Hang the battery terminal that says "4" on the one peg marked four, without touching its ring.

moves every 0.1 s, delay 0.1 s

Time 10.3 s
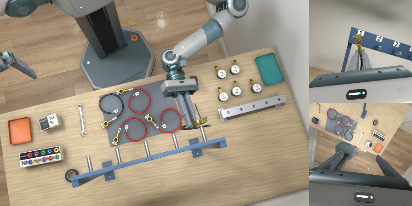C579 R402668297500600500414500449128e324611329 L535711275527484405411458482013e580722396

L434499496e462518453
L427498487e452518444
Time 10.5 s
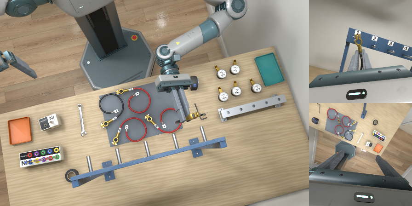C579 R402668298500600500414500449128e324611329 L529711278527484405411458482013e578724393

L425498483e446517443
L425498482e443515445
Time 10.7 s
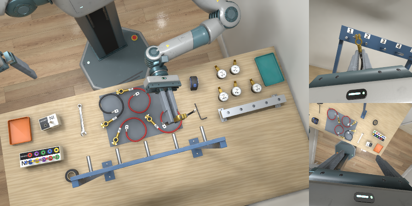C579 R402668297500600500414500449128e324611329 L518711276527484405411458482013e571727385

L425498482e440513448
L425498482e437511451
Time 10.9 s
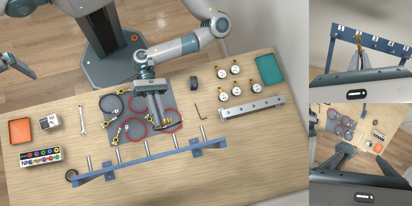C579 R402668297500600500414500449128e324611329 L506711273527484405411458482013e563729376

L426498483e435509455
L428498482e435506459
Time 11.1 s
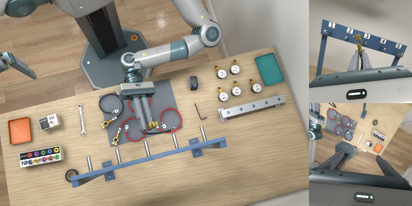C579 R402668297500600500414500449128e324611329 L495711270527483405411458482013e553731368

L436498480e440503465
L446498478e448500472
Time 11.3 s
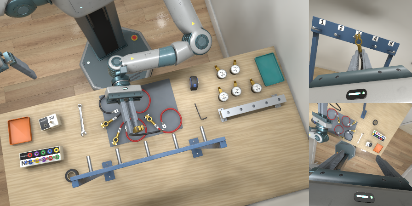C579 R402668297500600500414500449128e324611329 L483711266527483405411458482013e543733361

L462499479e461497479
L476499481
